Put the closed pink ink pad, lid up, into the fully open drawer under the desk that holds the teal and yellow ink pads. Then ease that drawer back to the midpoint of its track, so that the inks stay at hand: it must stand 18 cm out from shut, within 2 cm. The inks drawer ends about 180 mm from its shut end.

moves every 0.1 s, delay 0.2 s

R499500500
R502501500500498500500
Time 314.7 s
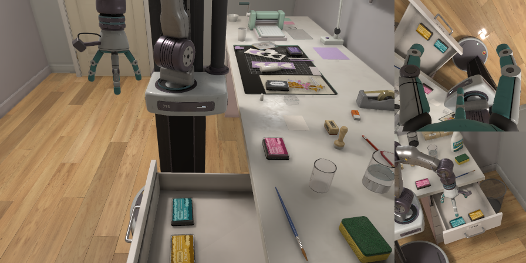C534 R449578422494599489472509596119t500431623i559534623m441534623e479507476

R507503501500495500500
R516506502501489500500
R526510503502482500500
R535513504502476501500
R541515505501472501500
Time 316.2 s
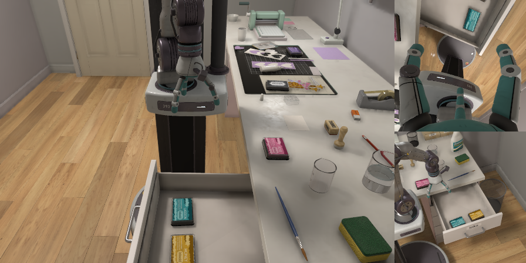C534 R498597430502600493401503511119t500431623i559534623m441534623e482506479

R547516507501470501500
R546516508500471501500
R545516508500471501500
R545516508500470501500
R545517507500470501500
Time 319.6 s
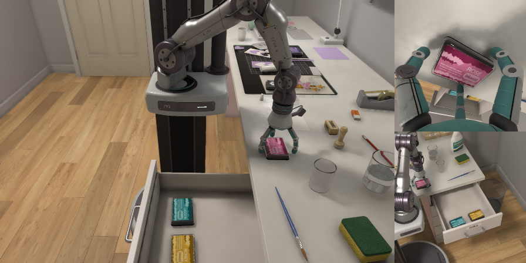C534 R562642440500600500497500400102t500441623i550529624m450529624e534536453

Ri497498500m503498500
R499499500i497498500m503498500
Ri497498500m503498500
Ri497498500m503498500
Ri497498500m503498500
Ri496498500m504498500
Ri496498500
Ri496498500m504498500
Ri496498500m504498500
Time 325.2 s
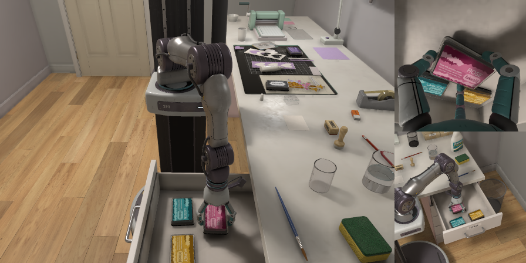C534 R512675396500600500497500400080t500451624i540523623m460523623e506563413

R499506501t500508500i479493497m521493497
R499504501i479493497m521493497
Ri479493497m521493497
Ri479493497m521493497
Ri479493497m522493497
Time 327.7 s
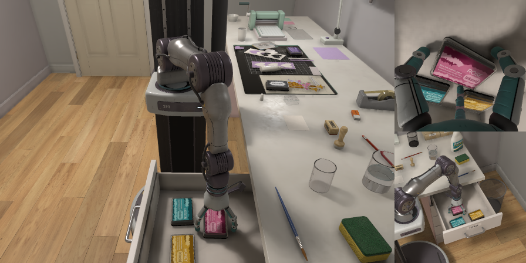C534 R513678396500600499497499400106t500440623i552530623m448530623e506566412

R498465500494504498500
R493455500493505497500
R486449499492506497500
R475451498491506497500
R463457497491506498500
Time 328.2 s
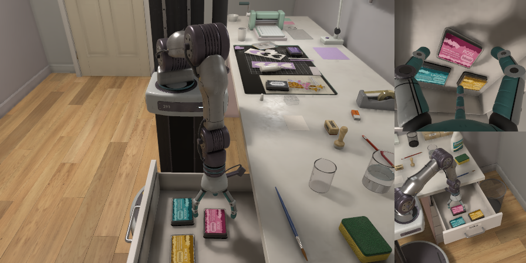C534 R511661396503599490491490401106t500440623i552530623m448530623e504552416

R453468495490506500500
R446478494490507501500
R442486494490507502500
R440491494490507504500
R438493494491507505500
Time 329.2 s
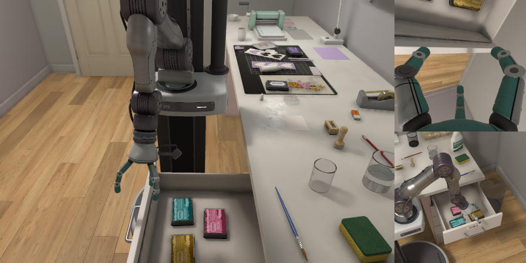C534 R460639389490589456471455415106t500440623i552530623m448530623e470532425

R479524498496501504500
R491527499497499503500
R498522500
R500514501499499501500
R500506501
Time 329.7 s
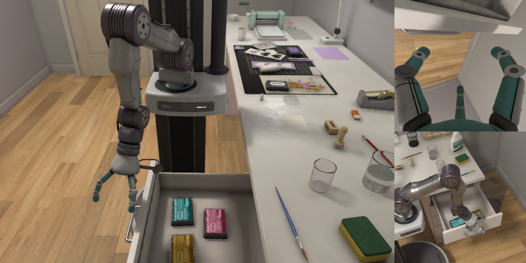C534 R448649387482585450471447420106t500440623i552530623m448530623e460542420

R500502501
hold
hold
R503499500500499500500
R507500500
R511500500500497499500
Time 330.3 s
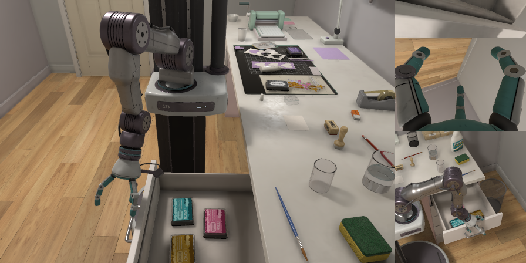C534 R448652387482584450472447420106t500440623i552530623m448530623e459546418

R514500500501496499500
R517500500501495500500
R519500500500495500500
R525500499500493500500
R531500499500491500500
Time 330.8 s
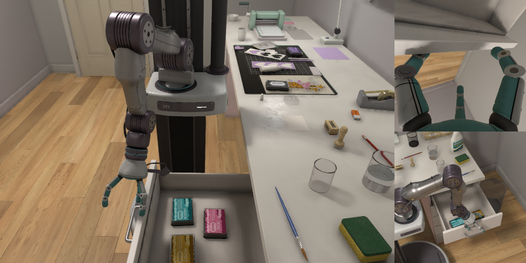C534 R454652387485585450477447418106t500440623i552530623m448530623e463546417

R535500500500490500500
R537500500500490499500
R538500500500490499500
R538500500500490499500t500498499
R536500500500490499500
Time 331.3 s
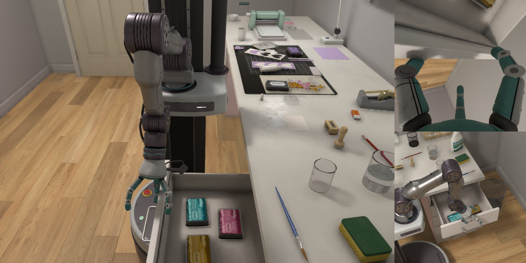C534 R470652386494585448491447415105t500442623i552530623m448530623e473546415

R535500500500490499500
R532499500500491499500t500497500
R529499500500492499500
R525499500500493499500
R522500500500494499500t500498500
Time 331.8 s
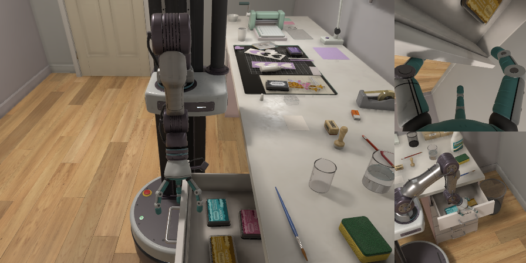C534 R490652386505585448508447415106t500441623i552530623m448530623e488546415

R517500500500496499500
R513500501500497499500
R509499501500498500500
R506499501500499500500
Rt500500499
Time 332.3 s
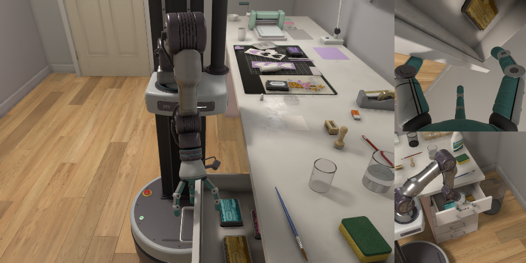C534 R499652386510585448516448416107t500439623i552530623m448530623e494546416

hold
hold
R496498501t500495500i505503500m495503500
R490495501500502500500t500490500i508504500m492504500
R483487502500504501500
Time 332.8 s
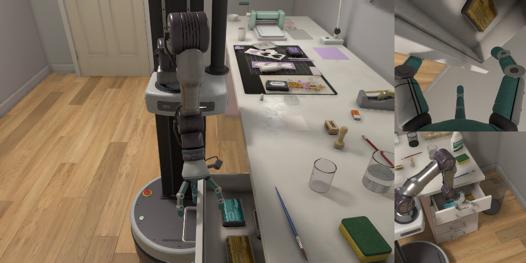C534 R500652386510585449517448417107t500439623i552530623m448530623e494546416

R478480504500505501500t500496500
R479471507501505500500t500501500
R482465509501505500500
R487466509501505499500
R490473508501504499500
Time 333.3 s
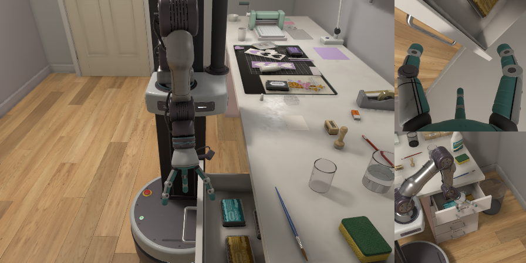C534 R492642388506586449512448415119t500431623i560535623m440535623e489538420

R493482506500503499500
R495489503
R497494501
hold
hold
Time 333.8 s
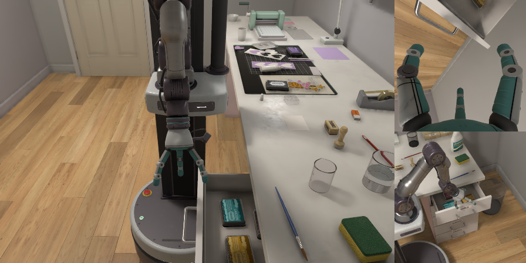C534 R489631391504586449506449414119t500432623i560535623m440535623e485525431

hold
hold
R498500500
R498500500500500500500
hold
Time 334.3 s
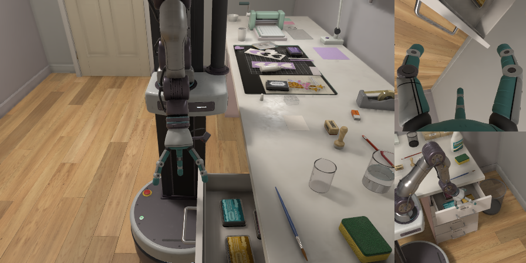C534 R488630391504586449506449414119t500432623i560535623m440535623e485525431

hold
hold
hold
hold
hold
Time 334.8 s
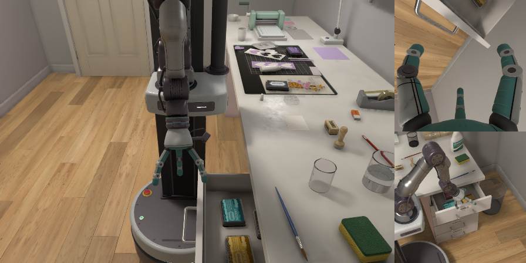C534 R488631391504586449506449414119t500432623i560534623m440535623e485525431

done
